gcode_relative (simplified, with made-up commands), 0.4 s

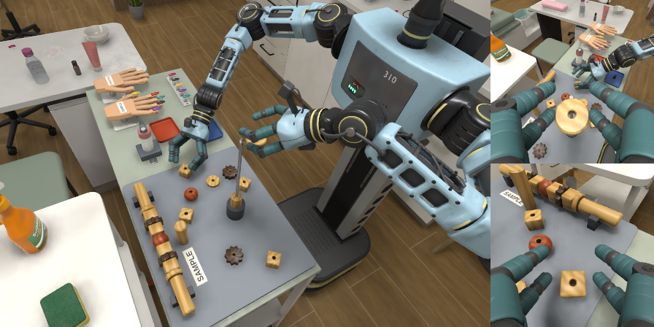R 568 -209 81, 65 50 -57, 61 -79 0, 50, tips 19 -33 131, 19 33 131, -19 33 131, -19 -33 131. L 470 13 379, 41 -71 -57, -87 -50 0, 37, tips 19 26 131, 19 -26 131, -19 -27 131, -19 27 131. Base. Camera 732 381 825, -35 -52 -78, -87 48 7

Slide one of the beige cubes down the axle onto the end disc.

T1 G91 G1 X-0.1 Y-0.8 Z-21.0 A0.0 B0.0 C0.0 S42.6
T1 M100 (thumb) 0.0 6.6 -0.1
T1 M100 (index) 0.0 -6.3 -0.3
T1 M100 (middle) 0.0 -6.3 -0.3
T1 M100 (ring) 0.0 6.3 -0.3
T2 G91 G1 X12.3 Y-20.2 Z-13.7 A0.5 B0.1 C-0.1 S37.2
T2 M100 (middle) 0.0 1.0 0.0
T2 M100 (ring) 0.0 -1.1 -0.1
